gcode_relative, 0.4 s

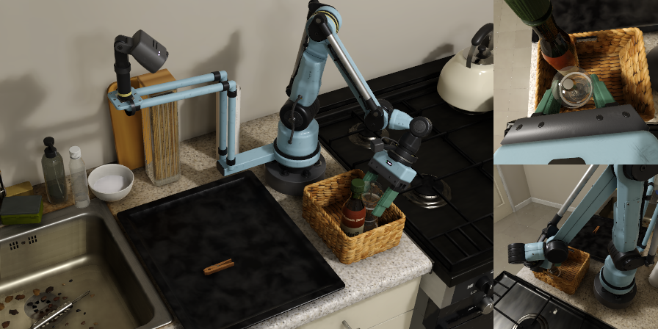R 253 46 92, 8 -61 -79, -99 -12 0, 55. Camera 1357 -904 1383, -67 38 -64, 47 88 2

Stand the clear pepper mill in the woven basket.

G91 G1 X0.5 Y0.3 Z-7.1 A0.0 B0.0 C0.0 S71.4
